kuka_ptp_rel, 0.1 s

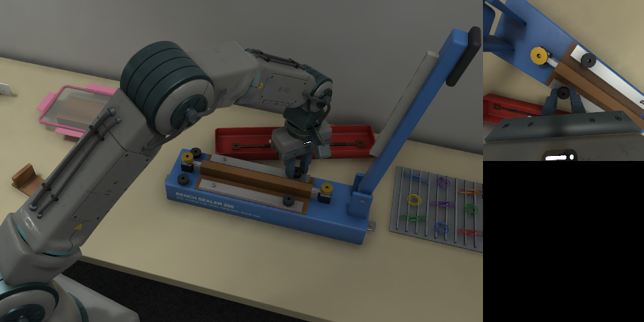R joints 33 42 12 86 -10 54 -69, 586 -246 85, 0 0 -100, -78 63 0, 24. Torso joints 496. Base. Camera -138 -466 951, 60 29 -75, 45 -89 2

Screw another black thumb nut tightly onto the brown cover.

PTP_REL {A1 -1.79, A2 -0.13, A3 -2.74, A4 0.01, A5 2.33, A6 -0.12, A7 10.00}
GRIP(0.3)
